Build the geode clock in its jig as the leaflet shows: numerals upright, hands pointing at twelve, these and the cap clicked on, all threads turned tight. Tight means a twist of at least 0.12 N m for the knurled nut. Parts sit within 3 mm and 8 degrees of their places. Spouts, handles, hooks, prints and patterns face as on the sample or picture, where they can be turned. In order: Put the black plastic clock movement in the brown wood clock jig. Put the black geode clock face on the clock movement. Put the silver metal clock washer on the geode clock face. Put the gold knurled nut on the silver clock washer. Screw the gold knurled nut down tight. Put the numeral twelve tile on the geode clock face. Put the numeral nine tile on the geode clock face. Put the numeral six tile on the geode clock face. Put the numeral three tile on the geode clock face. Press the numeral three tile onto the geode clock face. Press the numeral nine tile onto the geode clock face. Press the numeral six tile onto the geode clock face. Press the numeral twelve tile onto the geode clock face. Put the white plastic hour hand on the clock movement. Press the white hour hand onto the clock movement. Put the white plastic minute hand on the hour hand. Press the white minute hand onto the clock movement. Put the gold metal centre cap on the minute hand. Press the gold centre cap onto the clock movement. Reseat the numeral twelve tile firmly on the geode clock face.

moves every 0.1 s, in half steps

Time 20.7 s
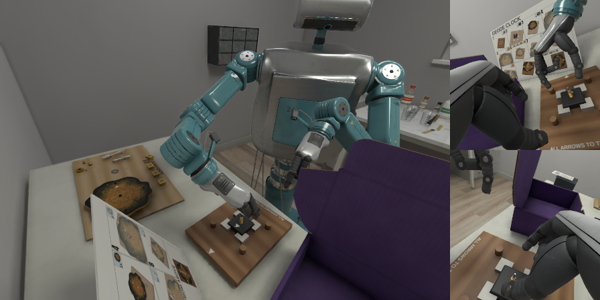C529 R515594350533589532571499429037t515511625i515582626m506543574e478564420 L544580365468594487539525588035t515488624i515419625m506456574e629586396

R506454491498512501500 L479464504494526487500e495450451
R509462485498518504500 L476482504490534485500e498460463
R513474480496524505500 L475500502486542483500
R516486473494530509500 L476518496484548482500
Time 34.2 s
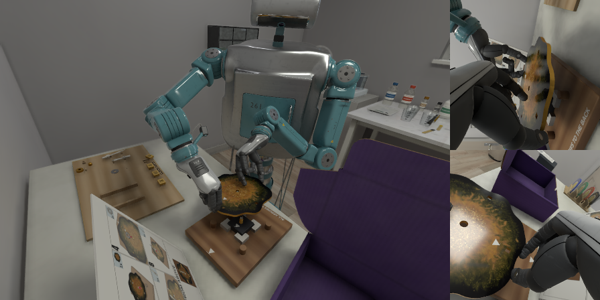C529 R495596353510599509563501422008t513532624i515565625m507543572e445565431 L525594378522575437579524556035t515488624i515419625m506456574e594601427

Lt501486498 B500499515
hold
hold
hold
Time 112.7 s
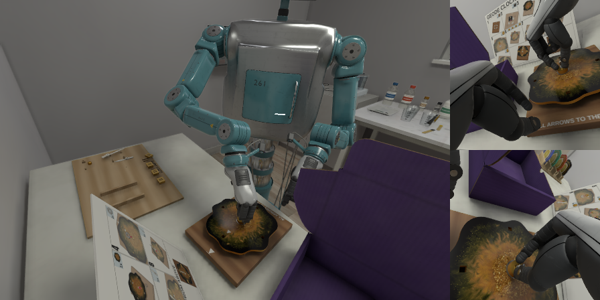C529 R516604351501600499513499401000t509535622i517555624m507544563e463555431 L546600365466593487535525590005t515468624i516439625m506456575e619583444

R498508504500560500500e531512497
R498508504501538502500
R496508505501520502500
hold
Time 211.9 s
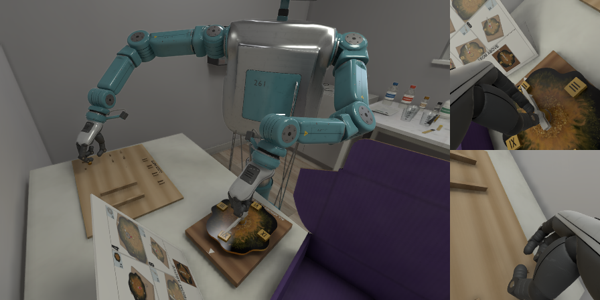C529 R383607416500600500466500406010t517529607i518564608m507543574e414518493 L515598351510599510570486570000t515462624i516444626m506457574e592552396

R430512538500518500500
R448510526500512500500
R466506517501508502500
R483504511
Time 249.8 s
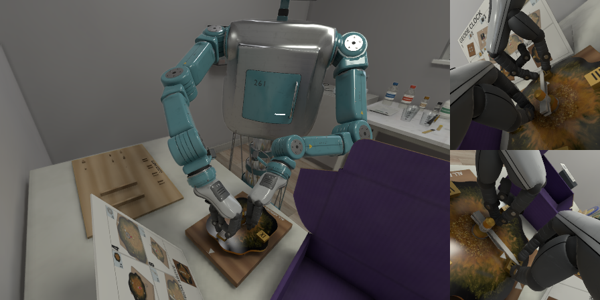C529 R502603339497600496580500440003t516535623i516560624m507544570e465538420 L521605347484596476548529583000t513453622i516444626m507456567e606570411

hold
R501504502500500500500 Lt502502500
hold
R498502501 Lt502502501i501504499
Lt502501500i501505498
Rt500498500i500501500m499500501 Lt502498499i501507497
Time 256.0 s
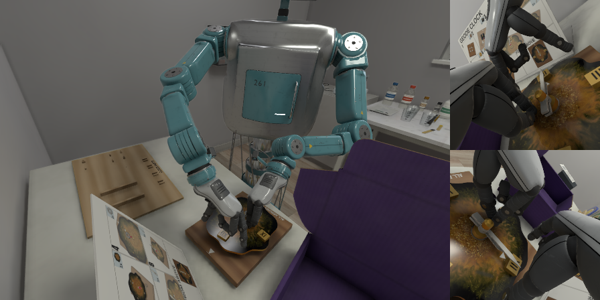C529 R502603339497600496580500440072t515488623i515606623m506544574e464538420 L521605347484596476548529583000t512457621i519449626m507456567e606570411

Lt502496498i501508497m500499500
Lt502494497i502511495m500499498
Li501510496m500500497
Lt501498499i499505498m500500497
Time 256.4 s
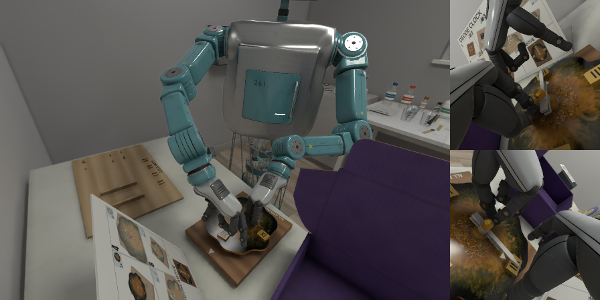C529 R502603339497600496580500440072t515488623i515606623m506544574e464538420 L521606347485596476548528583000t513456620i523452624m507456566e606570411

Lt502495498i498507497m500500497
Lt503494499i498508497m500499498
Lt503496500i498507497
Lt502499502i497504499m500500501
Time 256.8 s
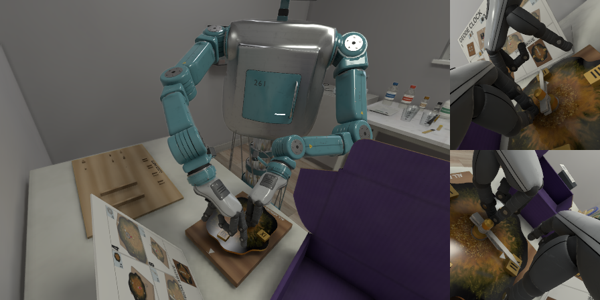C529 R502603339497600496580500440072t515488623i515606623m506544574e464538420 L521606347484596476548529583000t512455621i521451625m507455563e606570411

Lm500501503
Lt503497500i498506497
Lt504496499i500509496
Lt504495499i500510496
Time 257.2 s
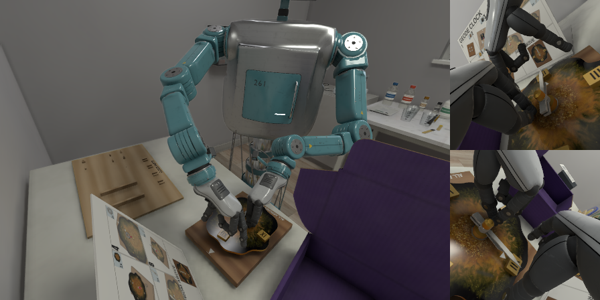C529 R502603339497600496580500440072t515488623i515606623m506544574e464538420 L521605348484596476548529583000t511455622i519450625m507456566e606570411

Lt505494499i501511496m500500499
Lt505493498i500513495m500499498
Lt505492498
Lt504498499i500508497m500500497
Lt505503501i502503499m500500499
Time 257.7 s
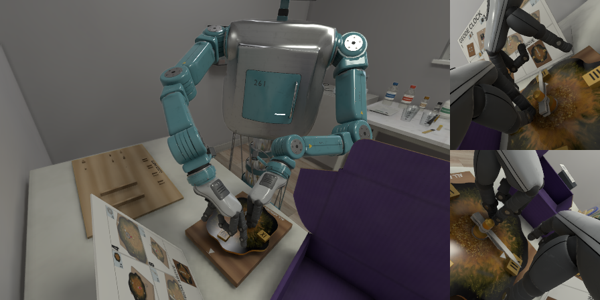C529 R502603339497600496580500440072t515488623i515606623m506544574e464538420 L521605348484596476548529583000t510455622i517450625m507455564e606570411

Lm500500501
Lt504503501i501502500m500500503
Lm500501504
Lt504500500i501506498
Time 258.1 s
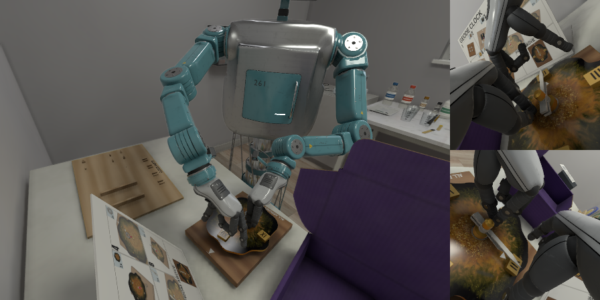C529 R502603339497600496580500440072t515488623i515606623m506544574e464538420 L521605347484596476548529583000t511456621i519449626m507456566e606570411

Rt500502501i500498501 Lt504495498i502511496m500500501
Rt500507501i500487502 Lt503498499i501507498m500500497
Rt500513501i500481497 Lt503504500i499499500
Rt500512500i500484495 Lt502504501m500500499
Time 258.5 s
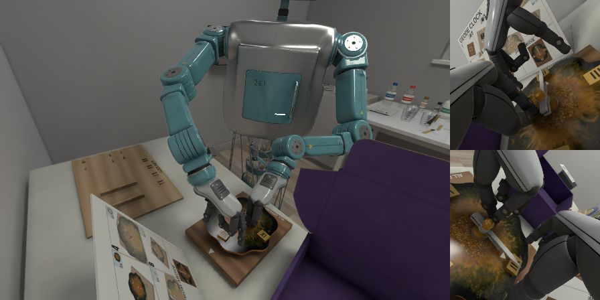C529 R502603339497600496580500440058t515495624i515593625m506544574e464538420 L521606347485596476548529583000t511456621i521451625m507456565e606570411

Rt500510497i500488487 Lm500500502
Rt500510491i501489486 Lt503500501i500504499m500500503
Rt500513483i501490489 Lt504495499i501510496m500500502
Ri500497494 Lt504493498i501512495m500499499
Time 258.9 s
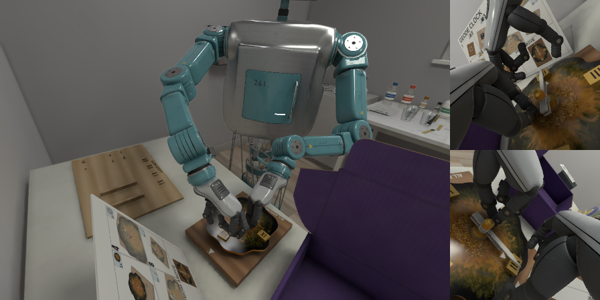C529 R502603339497600496580500440034t516511616i516576609m506544574e464538420 L521606347485596476548529583000t511456621i520450625m507456567e606570411

Rt500510490i500498499 Li500511495m500500497
Rt500503497i500497500 Lt504493499m500500497
Rt500503499 Lm500500498
Rt500502499i500498499 Li498509496
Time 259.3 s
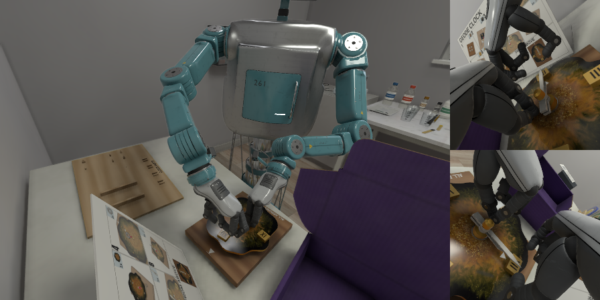C529 R502603339497600496580500440025t516518607i516573608m506544574e464538420 L521606347485596476548528583000t512454621i522453624m507456564e606570411

Rt501507498i501494498m500500498 Lm500499499
Rt500501500i500499500m500500501 Lt505493499i498510496
Rt501503499i501496499m500500499
Rt500499501i499503501m500500501
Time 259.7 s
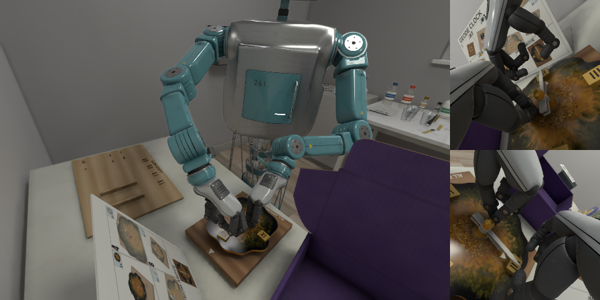C529 R502603339497600496580500440020t516522606i517570607m506544574e464538420 L521605348484596476548529583000t511453622i520452625m507455563e606570411

Lt505498500i498506498
Lt505503502i497500500m500501503
L502506499t505504501i498499500m500501506
Lt505505501i500499500m500501507
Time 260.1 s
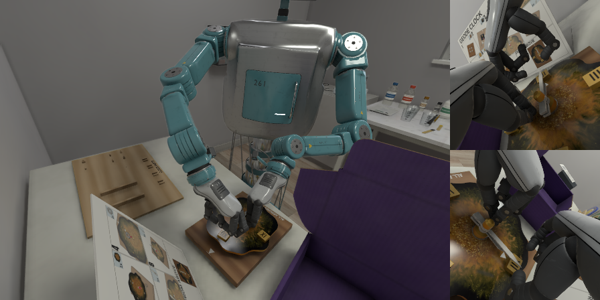C529 R502603339497600496580500440021t516522607i517572607m506544574e464538420 L521605348484596476548529583000t510454622i518449625m507456566e606570411

Lt505503501i501501500m500501506
Lt504502501
Li500501500m500500501
Lt504501500m500500499
Lt504499499i501505498m500500498
R500502500 Lt504501500i501503499m500500497
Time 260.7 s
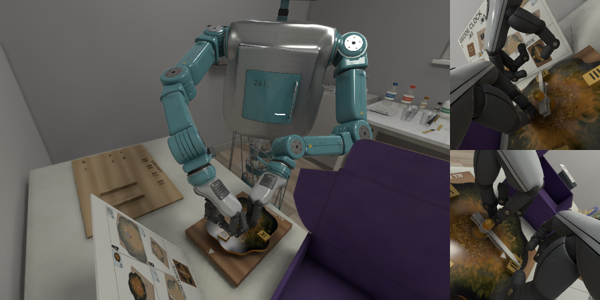C529 R502603339497600496580500440021t516522607i517572607m506544574e464538420 L521605348484596476548529583000t510455621i519450625m507457570e606570411

R500504500 Lt503502501i500501500
R499508498499498498500 Lt503503501i500501500
R501512497 Li500501500
R501516497499498498500 Lt503498499i501506498
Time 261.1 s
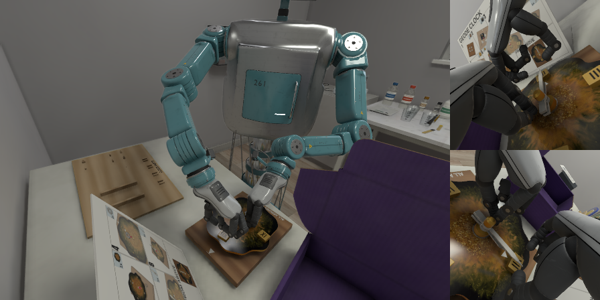C529 R502604339498600495581499441021t516522607i517572607m506544574e465539420 L521606347485596476548529583000t510455621i519450626m507457568e606570411

R501518497498498497500 Lt503494497i502510496m500499498
R499516498498498497500 L503508501m500500497
R499514498 L501510502t503494498m500500497
R501512497499498498500 L501514502t504494499i499504498m500500497
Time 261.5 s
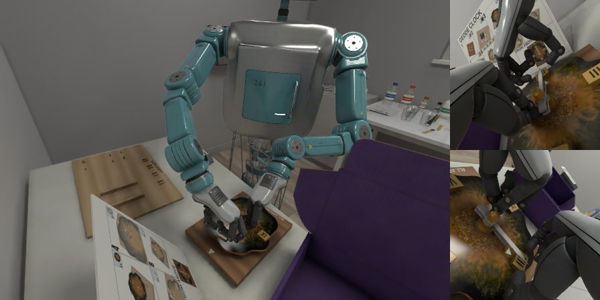C529 R502607339500600494582497442021t516522607i517572607m506544574e467541420 L521606347485596476548529583000t511453620i522457623m507456566e606570411

R501510497 L501518502i498505497m500499498
R502506499 L502520503t504499502i497500500
R499506498 L502524503t504500502m500500502
L503526501
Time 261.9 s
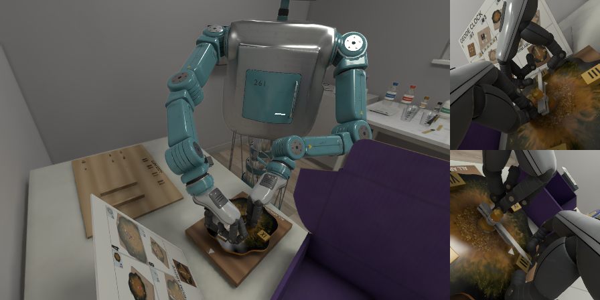C529 R503609339501600494582496443021t516522607i517572607m506544574e469541420 L521606348483595475548530582000t509452621i520457623m507456564e606570412

R499506498 L504530500i499502499m500501503
R498508497
L504532500
R500504496
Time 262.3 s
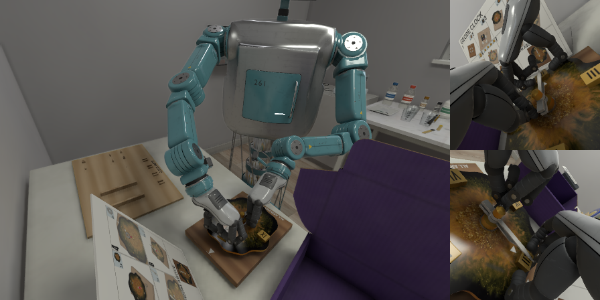C529 R502610339501600494582496443021t516522607i517572607m506544574e470542420 L521606348483595475548530582000t509451621i519456623m507456567e606570412

hold
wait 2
Rt501499500
R500504496
R498506494
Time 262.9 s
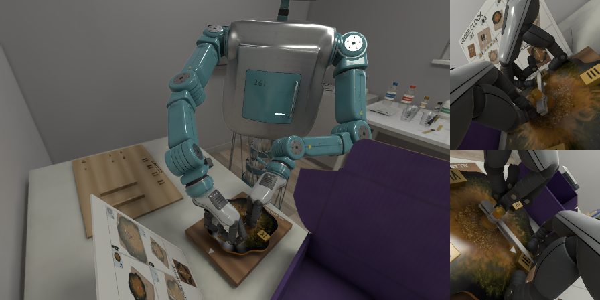C529 R503610339500600494582496443022t517521606i517572607m506544574e470542420 L521606348483595475548530582000t509451621i519456623m507456567e606570412

L506532498
hold
hold
Rt500505500i501495500
Rt500511500i501490500
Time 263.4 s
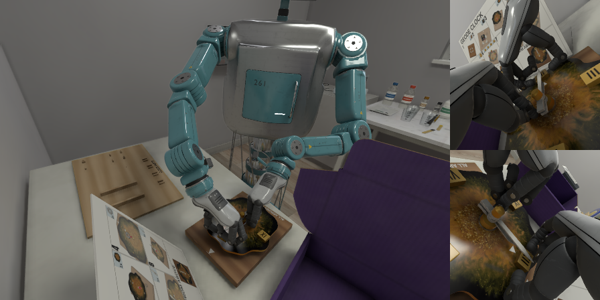C529 R503610338500600494582496443019t517523606i517570608m506544574e471541419 L521606348483595475548530582000t509451621i519456623m507456567e606570412

R500506496501500502500t500512500i501489500
R501508497t500503500i500499499
Rt500504497i501495496m500500498
Rt501512494i502488492m500500497
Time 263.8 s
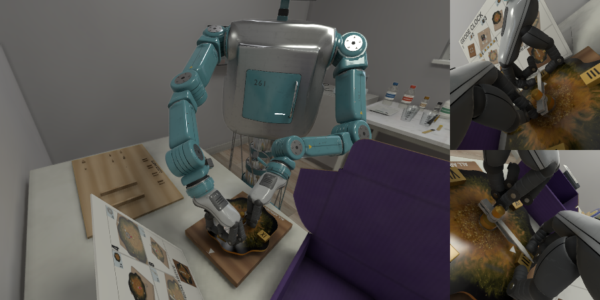C529 R503610338500600494582497443012t517528605i517566607m506544573e472541419 L521606348483595475548530582000t509451621i519456623m507456567e606570412

R498506497t502516493i503483491m500500497
Rm500500497
Rt502519492i504480491m500500497
Ri504480490m500500497
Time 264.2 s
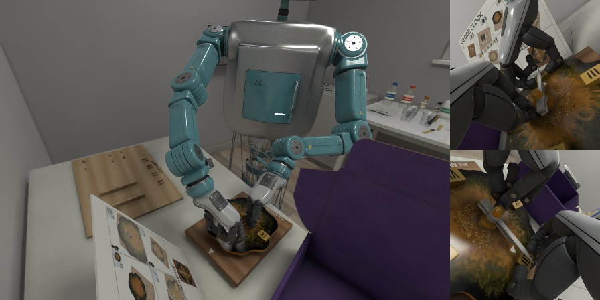C529 R503610338500600494582497443011t517528606i517565607m506544569e472541419 L521606348483595475548530582000t509451621i519456623m507456567e606570412

Rt502520491m500500497
Rm500500497
hold
Rm500500497
hold
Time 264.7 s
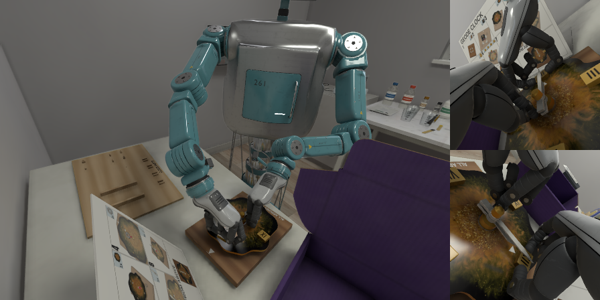C529 R503610338500600494582497443011t517528606i518565608m506544565e472541419 L521606348483595475548530582000t509451621i519456623m507456567e606570412

R499506498
R499504498m500501498 L506534498
R499500498 L506536498
R499498498
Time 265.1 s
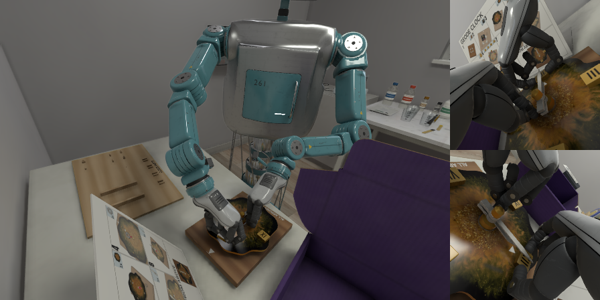C529 R503610338499600494582497443011t517529606i518565608m506545563e472541419 L521606348483595475548530582000t509451621i519456623m507456567e606571412

R499496498 L506538498
L506540498
R500496496
hold
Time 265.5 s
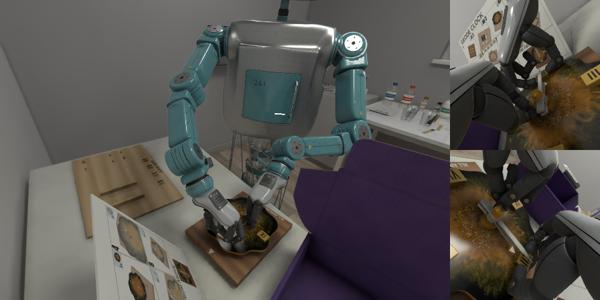C529 R502609339499600494582497443011t517529607i518565608m506545563e471541419 L521606348483595475548531582000t509451621i519456623m507456567e606571412

hold
R500496496499498498500
R500496496497498495500 L507540500
R501496497495500492500
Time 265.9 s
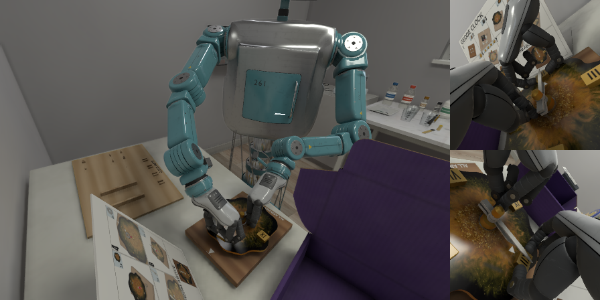C529 R502609339501600493582495443011t518529607i518565609m506545563e470541420 L521606348483595475548531582000t509451621i519456623m507456567e606571412

R501496497495500492500
R499500498496500493500
R498506497497500495500
R498506497
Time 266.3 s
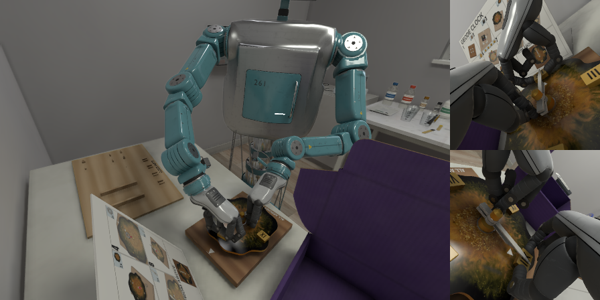C529 R503608338506599489582489443011t517529607i518565608m506545563e468543421 L521606348483595475548531582000t509451621i519456623m507456567e606571412

R496504498499500498500
hold
R498504497
hold
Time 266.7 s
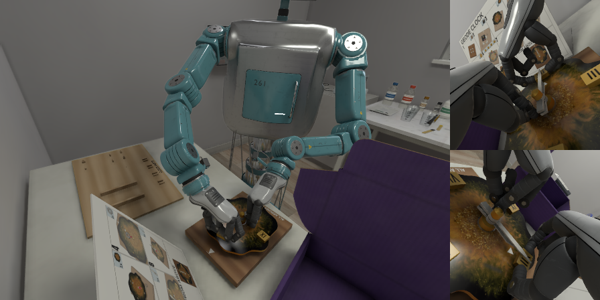C529 R502608339506599489582488443011t517529607i518565608m506545563e467544422 L521606348482595475548531582000t509451621i519456623m507456567e606571412

R500502496503504501500 L507538500
R500502496507508503500 L507536500
R498502494509512503500 L507534500
R500502496510516505500 L507532500
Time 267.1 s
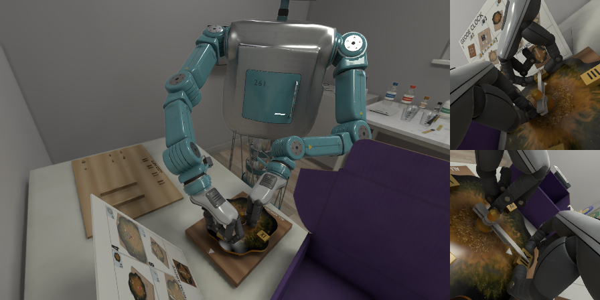C529 R502608338504600493578493438011t517529607i518565608m506545563e467543421 L521606348483595475548530582000t509451621i519456623m507456567e606571412

R500502496508514505500
R500500496507510503500 L507530500
R500500496504506502500
hold
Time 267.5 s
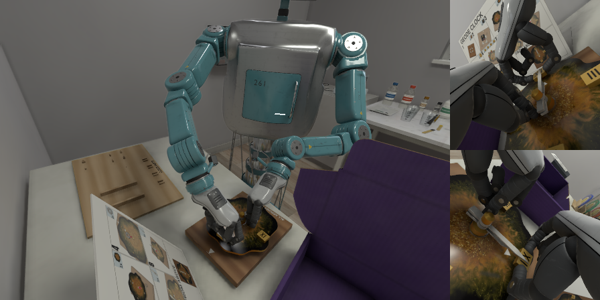C529 R502608338501600497573497432011t517529607i518565608m506545563e467541420 L521606348483595475548530582000t509451621i519456623m507456567e606571412

hold
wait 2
R500504500
hold
hold
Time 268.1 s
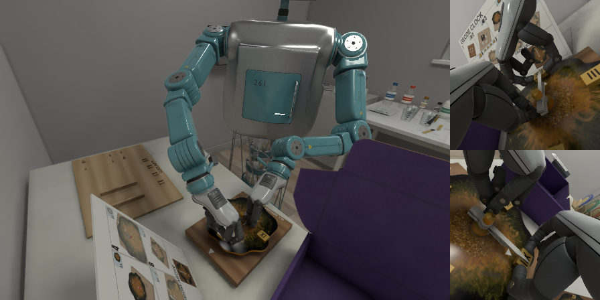C529 R502608338501600496574497432011t517529607i518565608m506545563e467541421 L521606348483595475548530582000t509451621i519456623m507456567e606571412

hold
R499500498
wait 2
R501502497
hold
R501504497
R501506497
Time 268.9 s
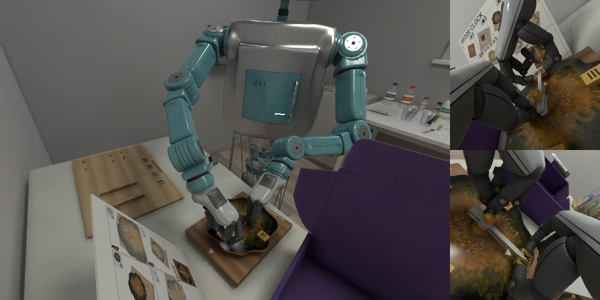C529 R502608339501600496574497432011t517529607i518565608m506545563e467541421 L521606348483595475548530582000t509451621i519456623m507456567e606571412

R501508497
R499510498
R499510498
R499508498501500502500
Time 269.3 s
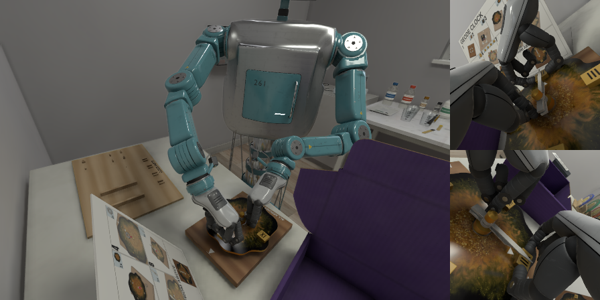C529 R502609339501600496574497432011t517529607i518565608m506545563e467542421 L521606348483595475548530582000t509451621i519456623m507456567e606571412

hold
hold
R499512498
R499516498
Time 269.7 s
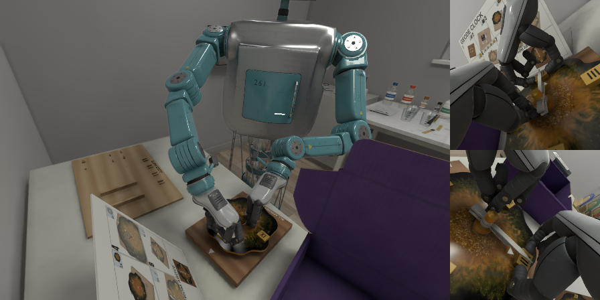C529 R502609338501600497573497432011t517529607i518565608m506545563e468542421 L521606348483595475548530582000t509451621i519456623m507456567e606571412

R499520498
R497522499
R496526500
R497528502
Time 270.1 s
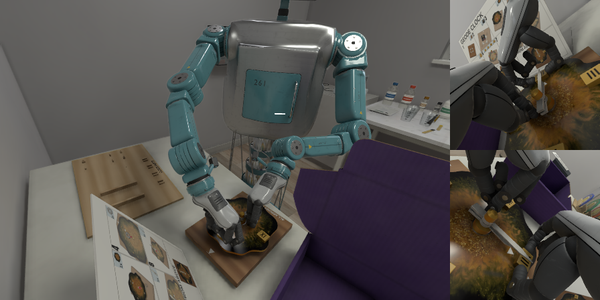C529 R502610338501600496573497432012t518528606i518565607m506545563e469542420 L521606348483595475548530582000t509451621i519456623m507456567e606570412

R497530502
R497530502 L506530498
R497532502
hold
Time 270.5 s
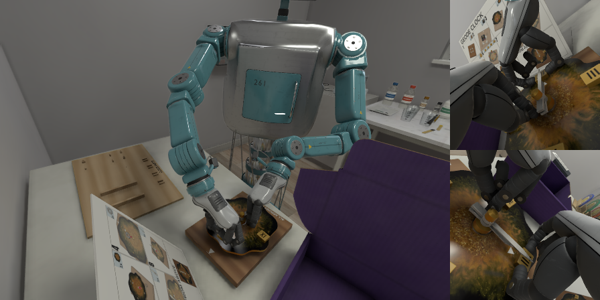C529 R502610338501600496573496432012t518528605i518565606m506545563e469542420 L521606348483595475548531582000t509451621i519456623m507456567e606570412

hold
R497528502t501516494i502485493
R497522502t500505498i500494498
R497516502t500499500i500500501
R498506501t500497501i501502500
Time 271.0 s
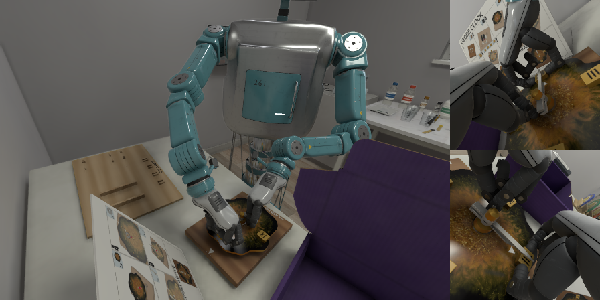C529 R502610338501600496574497432011t518529604i518565606m506545563e469542420 L521606348483595475548530582000t509451621i519456623m507456567e606571412

R500502500
R499498498i500501500
R499496498
R499494498
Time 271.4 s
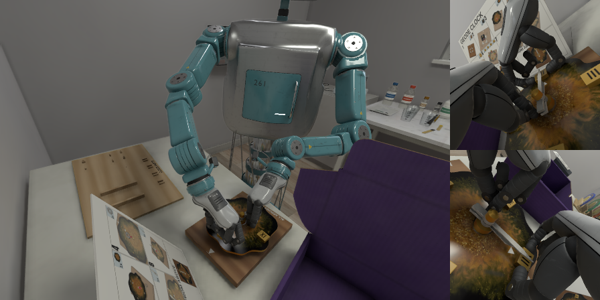C529 R502609339500600497573498432015t518526605i518567606m506545563e468542421 L521606348483595475548530582000t509451621i519456623m507456567e606571412

R501494497
R500494496
Rm500500502
Rt500500501i500501501m500499505
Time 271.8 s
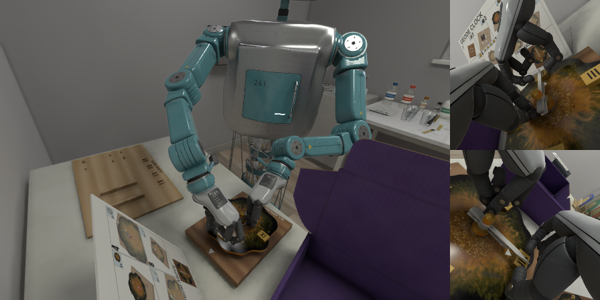C529 R502608338500600497574498432015t518526605i518567606m506545563e467541421 L521606348483595475548530582000t509451621i519456623m507456567e606571412

Ri499501501m500500506
Rt499499501m500500506
Rt500502500i500498500m500499507
Rt500505500i500495500m500499506
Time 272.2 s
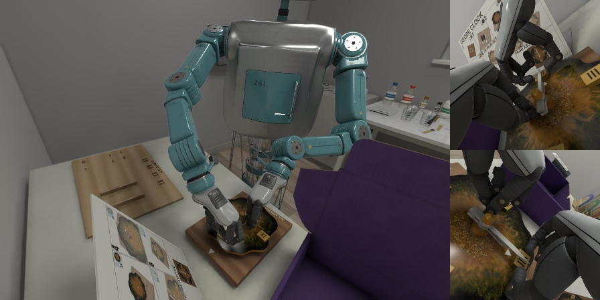C529 R502608338500600497574498432015t517526606i517568607m506544571e467541421 L521606348483595475548530582000t509451621i519456623m507456567e606571412

hold
Ri500496500
Rt500502499i501496498
R499504498t501510495i502489494m500500497
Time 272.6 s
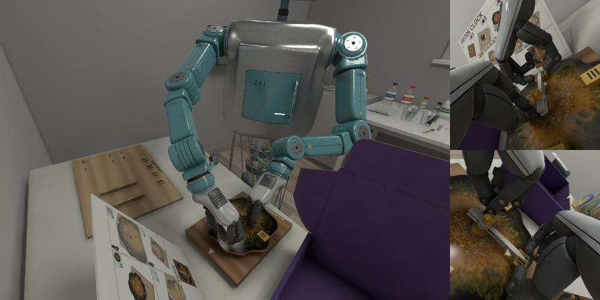C529 R502608338500600497574498432011t517528607i517565608m506543574e467541421 L521606348483595475548530582000t509451621i519456623m507456567e606570412

Rt502518491i504482489
Rt502520490i504481489m500500497
Rt502521489i504479488m500500497
Rm500500497
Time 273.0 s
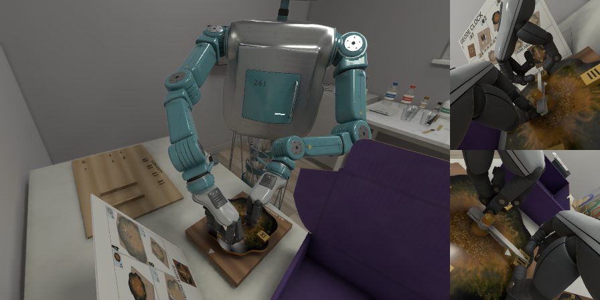C529 R502608338500600497573498432011t518528607i517565608m506543571e467541421 L521606348483595475548530582000t509451621i519456623m507456567e606571412

Rm500500497
Rt502521489m500500497
hold
Rt502520490i504480489m500500497
hold
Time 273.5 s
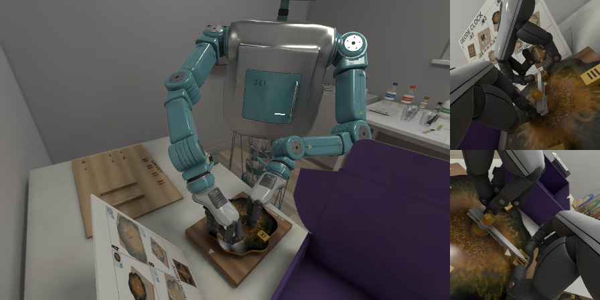C529 R502608338500600497574498432011t518528607i517565608m506543566e467541421 L521606348483595475548530582000t509451621i519456623m507456567e606570412

Rm500500497
hold
Rt502519490i504481489m500501498
R499510498
R499518498m500501499
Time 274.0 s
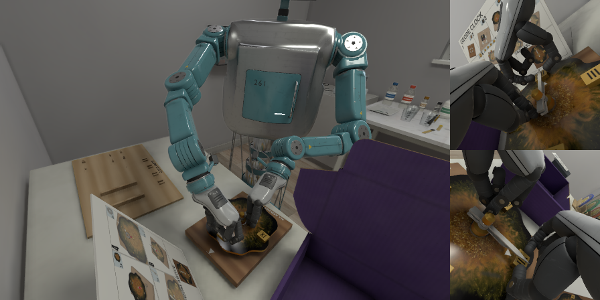C529 R502608338500600497573497432011t518528606i517565608m506544563e467541421 L521606348483595475548530582000t509451621i519456623m507456567e606570412

R497524499t501519491
R498528501
R497534502t501521491i504480489
R497536502t501521490
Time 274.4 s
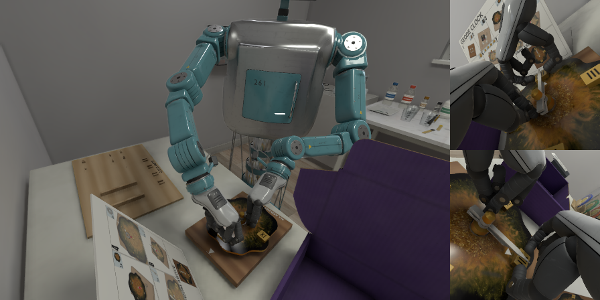C529 R502609338501600496573497432012t518528606i518565607m506545563e468542420 L521606348483595475548530582000t509451621i519456623m507456567e606570412

R497538502
R497530502
Rt502520492
R498530504
hold
